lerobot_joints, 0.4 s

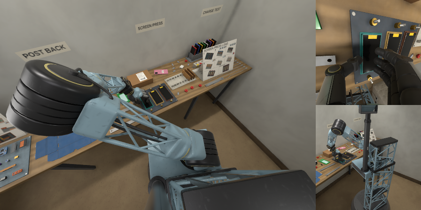R joints -80 47 -51 119 19 36 91, 533 249 53, 15 -39 -91, 32 -85 42, 32, tips 0 -29 176, 30 27 178, 0 26 178, -30 26 178. Torso joints 488. Base. Camera 8 194 805, 52 -7 -85, -14 -99 0
{"j1.pos": -80.1, "j2.pos": 47.1, "j3.pos": -51.1, "j4.pos": 119.4, "j5.pos": 18.8, "j6.pos": 35.9, "j7.pos": 90.8, "grip.pos": 21, "thumb_x.pos": 0.0, "thumb_y.pos": -29.0, "thumb_z.pos": 175.9, "index_x.pos": 30.3, "index_y.pos": 26.7, "index_z.pos": 178.2, "middle_x.pos": 0.0, "middle_y.pos": 26.1, "middle_z.pos": 177.9, "ring_x.pos": -30.3, "ring_y.pos": 26.1, "ring_z.pos": 178.1, "t1.pos": 488.1, "forward.pos": 0.0, "left.pos": 0.0, "turn_left.pos": 0.0}

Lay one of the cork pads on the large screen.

{"j1.pos": -81.5, "j2.pos": 45.4, "j3.pos": -53.0, "j4.pos": 119.3, "j5.pos": 17.5, "j6.pos": 37.9, "j7.pos": 91.1, "grip.pos": 21, "thumb_x.pos": 0.0, "thumb_y.pos": -28.7, "thumb_z.pos": 175.9, "index_x.pos": 30.3, "index_y.pos": 26.0, "index_z.pos": 178.1, "middle_x.pos": 0.0, "middle_y.pos": 25.8, "middle_z.pos": 177.8, "ring_x.pos": -30.3, "ring_y.pos": 26.0, "ring_z.pos": 178.0, "t1.pos": 488.0, "forward.pos": 0.0, "left.pos": 0.0, "turn_left.pos": 0.0}
